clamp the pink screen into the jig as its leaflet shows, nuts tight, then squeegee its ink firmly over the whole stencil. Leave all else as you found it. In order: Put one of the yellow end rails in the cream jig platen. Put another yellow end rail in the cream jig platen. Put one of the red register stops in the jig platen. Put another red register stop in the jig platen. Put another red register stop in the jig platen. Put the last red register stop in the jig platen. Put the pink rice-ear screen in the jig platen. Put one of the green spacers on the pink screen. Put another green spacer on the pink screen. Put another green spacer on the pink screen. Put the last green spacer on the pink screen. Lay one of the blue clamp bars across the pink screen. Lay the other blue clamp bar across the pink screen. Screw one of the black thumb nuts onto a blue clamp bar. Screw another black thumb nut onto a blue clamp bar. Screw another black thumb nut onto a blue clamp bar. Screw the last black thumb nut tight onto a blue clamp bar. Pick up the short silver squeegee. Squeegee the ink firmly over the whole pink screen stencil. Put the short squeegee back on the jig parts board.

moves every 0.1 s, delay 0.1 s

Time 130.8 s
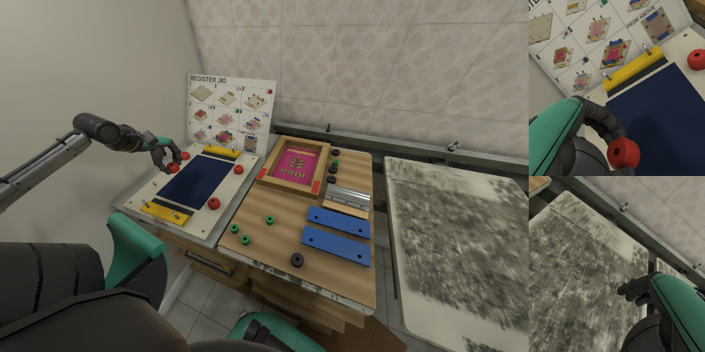C545 R624582269503600500552498585096t515488623i521606624m504606625r487607622l472604602e599587182 L417593361501600501477501403030t515476624i524431625m506431626r490457556l478459551e384553261 E530538

L484500502499481501500e501506489
L485501502500481501500e501505490
L484501502500482501500e501504491
L484501502500482500500e501504492
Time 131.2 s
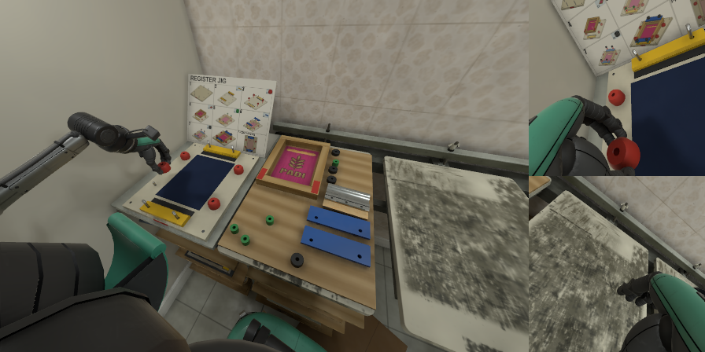C545 R624582269503600500552498585096t515488623i521606624m504606625r487607622l472604602e599587182 L409593362500600500504500400030t515476624i524431625m506431626r490457556l478459551e384554259 E530538

L485500502500481500500e501504493
L485501502500481501500e501504495
L485501502499482501500t503482495m500509496
L485501502499482500500
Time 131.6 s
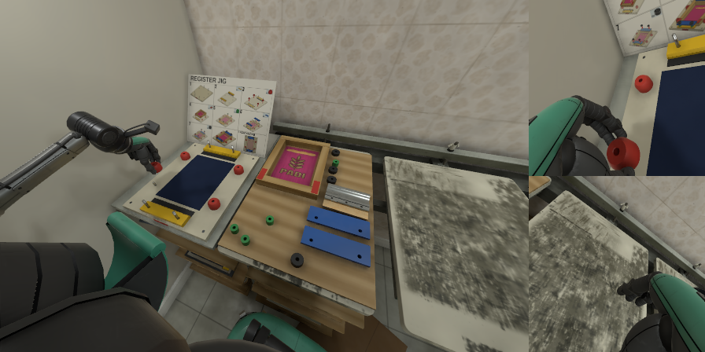C545 R624582269503600500552498585096t515488623i521606624m504606625r487607622l472604602e599587183 L402593362500600501530501405030t515476624i524431625m506431626r490457556l478459551e385554259 E530538

L485502502500481500500
L485506501500482501500
L487517501499484501500
L491527501499488500500e502508497
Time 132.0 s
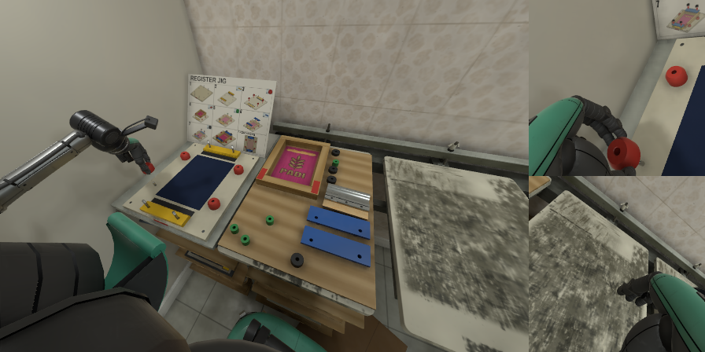C545 R624582269503600500552498585096t515488623i521606624m504606625r487607622l472604602e599587183 L394594363500600501553500416030t516476624i524431625m506432625r490457556l478459551e384553261 E530538

L496531501500493500500
L500529501
L502518500t500482495m500508498
L503508500
